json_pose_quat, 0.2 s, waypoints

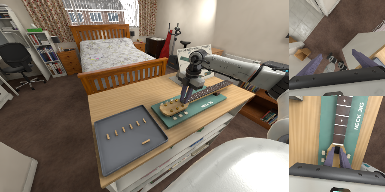R 405 -502 63, 0 0 -100, -100 8 0, 21. L 439 322 202, 0 0 -100, 74 -68 0, 128. Base. Camera 142 -46 466, 66 -42 -62, -54 -84 0
{"right": {"position": [0.405, -0.502, 0.063], "rotation": [0.002, -0.676, 0.736, -0.001], "gripper": 0.021}, "left": {"position": [0.439, 0.322, 0.202], "rotation": [0.000, -0.915, -0.403, 0.002], "gripper": 0.128}, "base": [0.000, 0.000, 0.000]}

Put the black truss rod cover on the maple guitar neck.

{"right": {"position": [0.405, -0.502, 0.062], "rotation": [0.001, -0.677, 0.736, -0.001], "gripper": 0.036}}
